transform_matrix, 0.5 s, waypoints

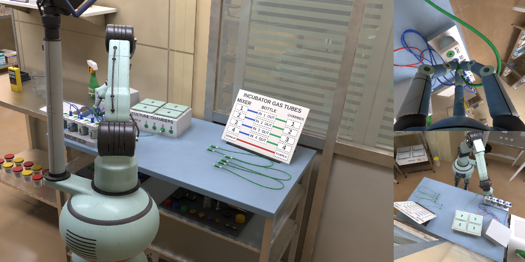R 411 398 164, -19 41 -89, -45 77 45, 8, tips 0 -15 145, 9 4 145, -9 5 145. Base. Camera -1013 -704 897, 84 35 -42, 41 -91 5
matrix: -0.873 -0.450 -0.188 0.411 -0.486 0.771 0.412 0.398 -0.041 0.451 -0.891 0.164; gripper: 0.008; thumb: 0.000 -0.015 0.145; index: 0.009 0.004 0.145; middle: -0.009 0.005 0.145
base: 0.000 0.000 0.000

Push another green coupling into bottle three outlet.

matrix: -0.914 -0.362 -0.184 0.410 -0.406 0.812 0.419 0.403 -0.002 0.457 -0.889 0.161; gripper: 0.007; thumb: 0.000 0.001 0.136; index: -0.015 -0.008 0.127; middle: 0.014 -0.008 0.128
